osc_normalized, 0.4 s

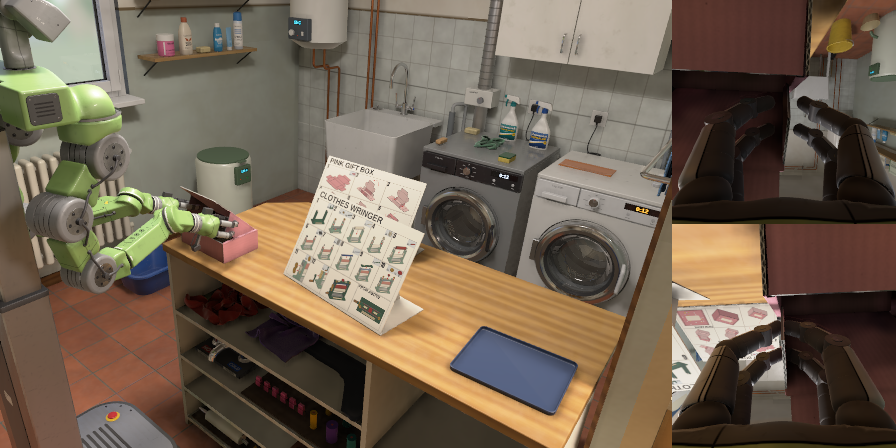R 528 -126 966, 92 0 -40, 0 100 2, 0, tips 18 -7 144, 18 5 144, -18 6 144, -18 -6 144. L 526 82 964, 92 2 -40, -2 100 -2, 24, tips 18 21 146, 18 -18 146, -18 -18 146, -18 20 146. Base. Camera -492 -1377 1739, 71 56 -43, 64 -77 4

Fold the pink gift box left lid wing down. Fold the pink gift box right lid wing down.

[0.000, 0.000, 0.000, 0.000, 0.000, 0.000, 1.00, 0.000, 0.000, 0.000, 0.000, 0.000, 0.000, 0.000, 0.000, 0.000, 0.000, 0.000, 0.000, -0.010, 0.002, 0.006, 0.000, 0.000, 0.000, 0.55, 0.000, 0.000, 0.003, 0.000, -0.007, 0.000, 0.000, -0.015, -0.001, 0.000, 0.009, 0.003, 0.000, 0.000, 0.000]
